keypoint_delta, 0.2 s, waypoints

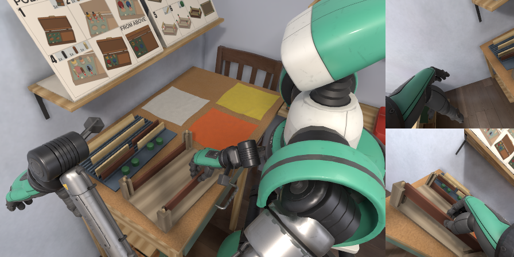R 17 678 551, -19 98 9, -83 -21 51, 2, tips 16 40 125, 21 58 127, 4 56 126, -13 62 121, -28 63 109. L -288 474 316, 0 100 0, 94 0 -33, 96, tips 15 12 123, 21 -106 124, 4 -106 125, -13 -107 122, -28 -104 102. Base. Camera 1585, 0 65 76, 100 0 0

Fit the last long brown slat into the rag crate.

R501508499495498503503500498t501520491i499489497m500490495r500500500l500501500 L500500500 B500500500
